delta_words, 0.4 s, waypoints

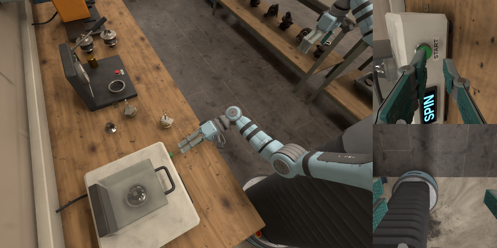R 592 493 716, 0 100 0, 89 0 46, 120. L 16 659 282, -81 43 -41, 38 90 20, 22. Camera 1620, 3 86 51, 100 -3 0

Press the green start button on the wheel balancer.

R right 0 L right 6 up 8 away 3 tipnear 1 tipleft 1
